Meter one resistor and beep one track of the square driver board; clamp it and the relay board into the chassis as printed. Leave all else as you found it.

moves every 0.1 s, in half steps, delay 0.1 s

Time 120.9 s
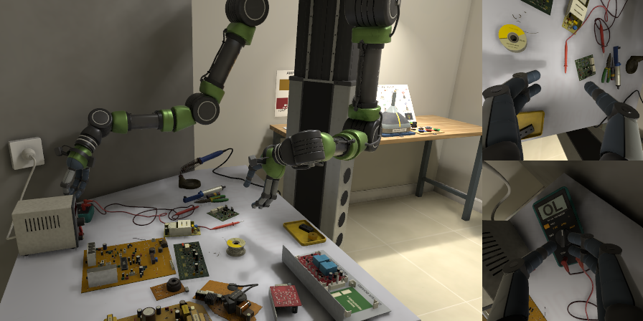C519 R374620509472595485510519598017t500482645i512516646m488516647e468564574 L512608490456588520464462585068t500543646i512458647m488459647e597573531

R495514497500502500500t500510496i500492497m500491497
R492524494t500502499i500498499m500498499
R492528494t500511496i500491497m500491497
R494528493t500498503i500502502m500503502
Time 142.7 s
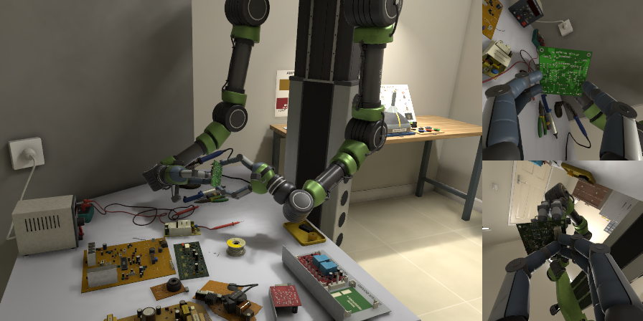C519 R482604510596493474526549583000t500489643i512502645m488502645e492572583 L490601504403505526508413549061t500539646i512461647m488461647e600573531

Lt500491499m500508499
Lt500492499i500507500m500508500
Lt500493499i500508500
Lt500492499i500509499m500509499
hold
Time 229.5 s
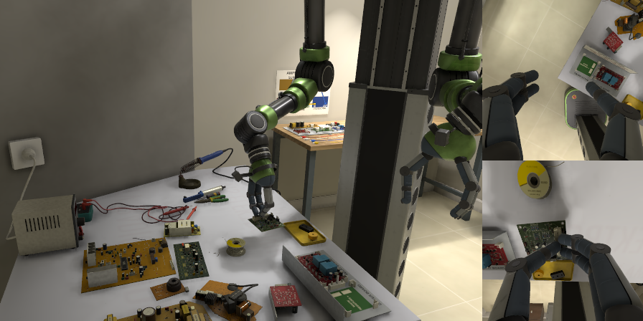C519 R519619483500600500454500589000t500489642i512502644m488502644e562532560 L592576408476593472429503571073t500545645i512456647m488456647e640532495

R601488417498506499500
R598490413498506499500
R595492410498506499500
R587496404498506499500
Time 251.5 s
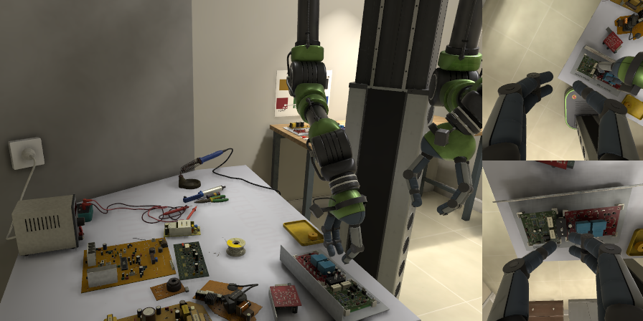C519 R559617429500600500461500592018t500482645i512517647m488517646e550532527 L592576408476593472429503571030t500524645i512477647m488477647e640532495

R499504529498486500500
R497510554500472500500i500505500
R496512575500460500500
R494516588500450500500
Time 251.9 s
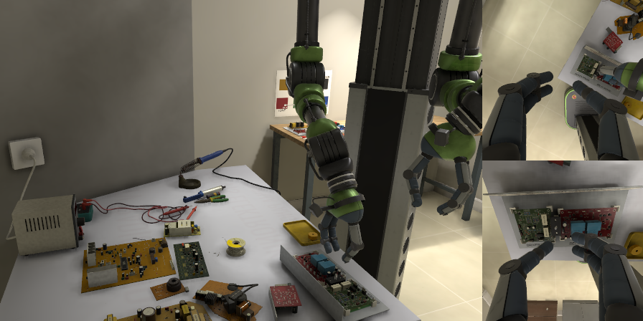C519 R559618434500600500453500588029t500476645i512522646m488522646e550532530 L592576408476593472429503571030t500524645i512477647m488477647e640532495

R494518598500444500500i500501500
R493518601500442500500
R493518603500442498500
R493518603500442500500
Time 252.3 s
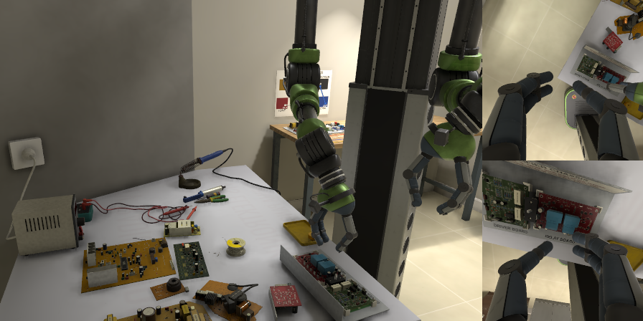C519 R558620448500600500430500571030t500476645i512523647m488523646e549534540 L592576408476593472429503571030t500524645i512477647m488477647e640532495

R495518602500442500500
R495518602500440500500
R495518602500440500500
R495518600500442500500
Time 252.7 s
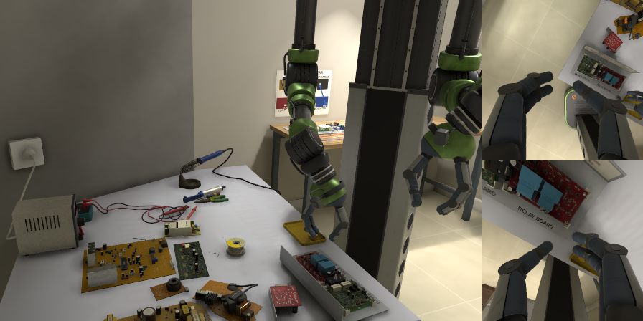C519 R557623464500600500411500546030t500476645i512523647m488523646e550534550 L592576408476593472429503571030t500524645i512477647m488477647e640532495

R494518598500444500500
R496514582500454500500
R497512563500466500500
R499506537500480500500
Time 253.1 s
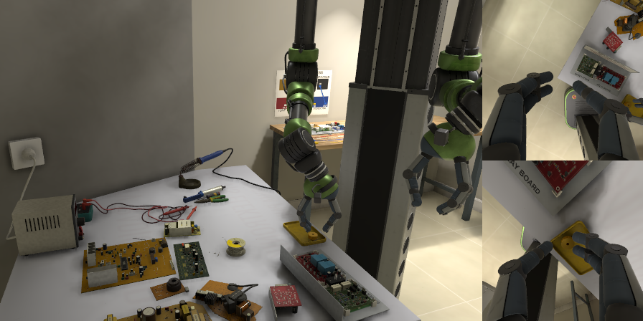C519 R556626478500600499402500519030t500476645i512523647m488523646e551533558 L592576408476593472429503571030t500524645i512477647m488477647e640532495

hold
hold
R500500502
hold
hold
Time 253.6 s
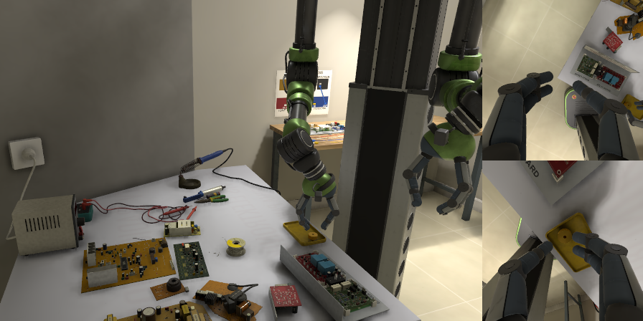C519 R556627482500600499401500513030t500476645i512523647m488523646e552533560 L592576408476593472429503571030t500524645i512477647m488477647e640532495

R498512500500492500500
R498524499500486500500
R498534499502486500500
R500534500502490500500
R500530500
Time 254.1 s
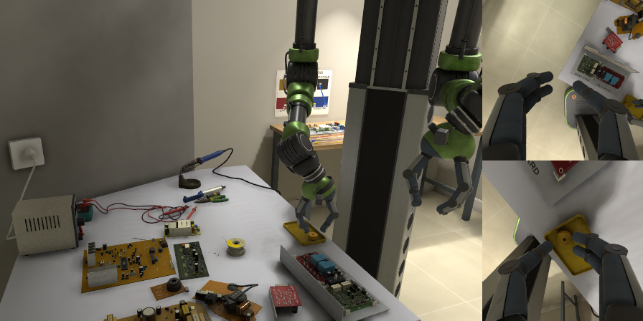C519 R556629481500600499400500508030t500476645i512523647m488523646e551533558 L592576409476593472429503571030t500524645i512477647m488477647e640532495

R500524502
R500516502
hold
hold
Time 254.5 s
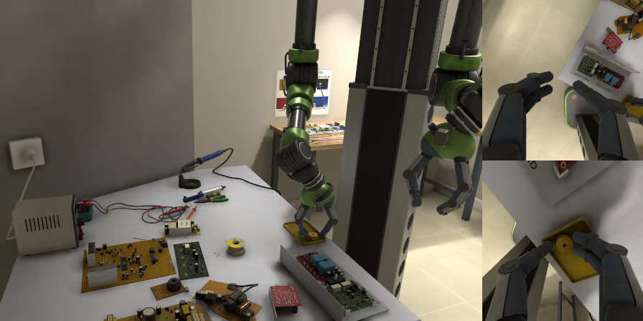C519 R556634481500600500400500505030t500476645i512523647m488523646e551533555 L592576408476593472429503571030t500524645i512477647m488477647e640532495

hold
hold
Rt500504500i500495500m500495500
hold
Rt500504500i500495500
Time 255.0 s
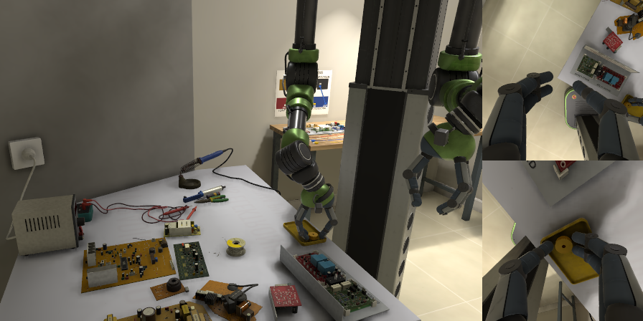C519 R556634481501600500400501506026t500478645i512521647m488521646e551533555 L592576408476593472429503571030t500524645i512477647m488477647e640532495

Rt500504500i500495500m500495500
Rt500504500i500495500m500495500
Rt500499500i500495500m500499500
Rt500502499i500498499m500498499
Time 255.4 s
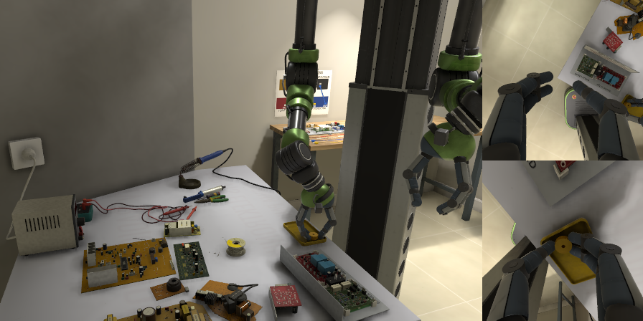C519 R556634481500600500400500505019t500481646i512517647m488517647e551533555 L592576408476593472429503571030t500524645i512477647m488477647e640532495

Rt500507497i500496498m500496498
Rt500511496i500495497m500494497
Rt500508497i500496498m500495498
Rt500507498i500495498
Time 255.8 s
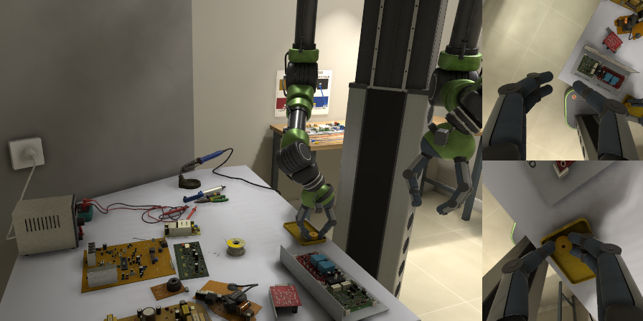C519 R556634481500600500400500505017t500482644i512516646m488517646e551533555 L592576408476593472429503571030t500524645i512477647m488477647e640532495

hold
Ri500494498m500494498
hold
hold
R500496502t500507498
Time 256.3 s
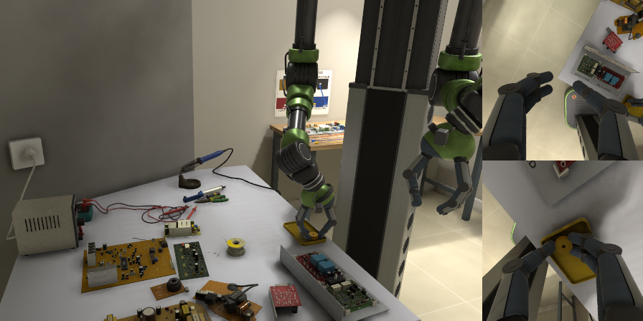C519 R556634481500600500400500505017t500482645i512517646m488517646e551533555 L592576408476593472429503571030t500524645i512477647m488477647e640532495

R500492502i500493498m500493498
R500482502
R500468500t500508498
R500452494t500508497
R502440483
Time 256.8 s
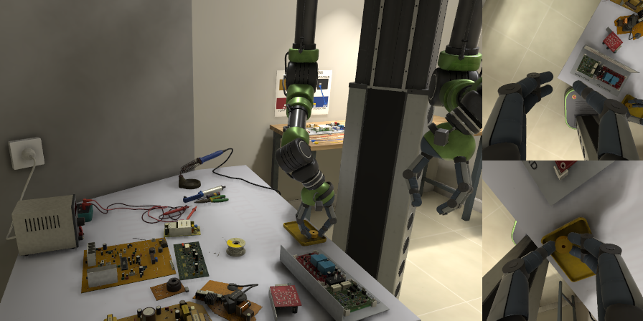C519 R556632481500600500400500506017t500482645i512516646m488516646e551533556 L592576408476593472429503571030t500524645i512477647m488477647e640532495

R504440460500504500500t500509497m500493498
R506444434500506500500i500493497
R506454412500508500500i500492497m500492497
R507464397500510500500
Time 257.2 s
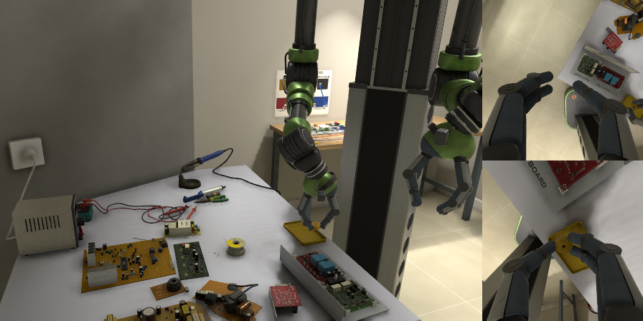C519 R556623476500600500400500507017t500483645i512516646m488517646e551533556 L592576409476593472429503571030t500524645i512477647m488477647e640532495

R507478389500510500500
R506488387500510500500
R508494385500510500500
R508498385498510500500
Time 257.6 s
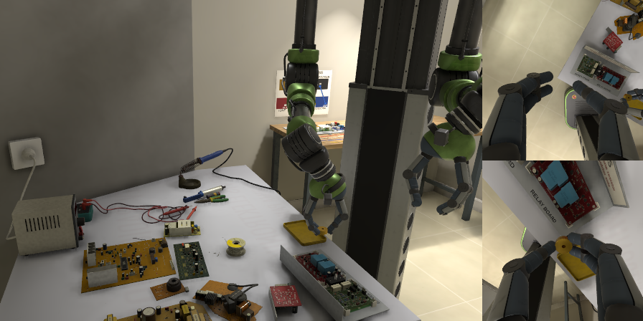C519 R557619460500600500401500512017t500482645i512516646m488516646e549534542 L592576408476593472429503571030t500524645i512477647m488477647e640532495

R508500386498508500500
R507504391498508500500
R506510403
R505516420
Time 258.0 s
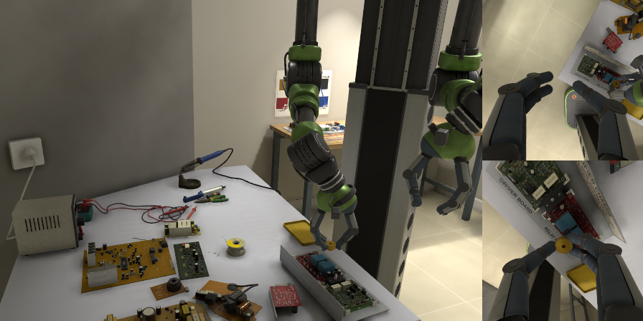C519 R558619442500600500401500517017t500482645i512516646m488516646e547531525 L592576408476593472429503571030t500524645i512477647m488477647e640532495

R504518441
R503516462
R501510479
hold
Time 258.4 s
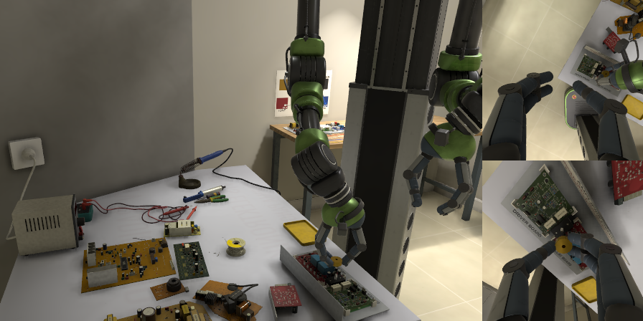C519 R559622431500600500402500518017t500482645i512516646m488516646e547527511 L592576408476593472429503571030t500524645i512477647m488477647e640532495

hold
hold
hold
R500500498
R499500496
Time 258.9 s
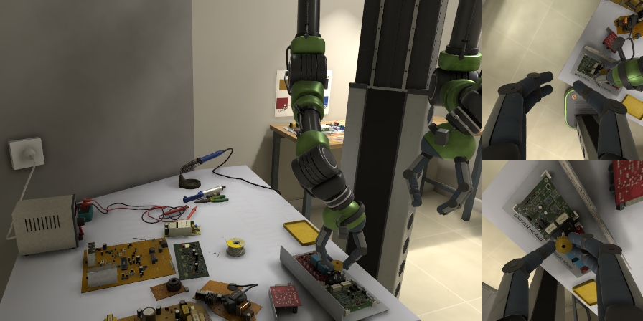C519 R559623429500600500402500518017t500482645i512516646m488516646e547526509 L592576408476593472429503571030t500524645i512477647m488477647e640532495

R499504494500502500500
R499506494
R499508496
R499506496
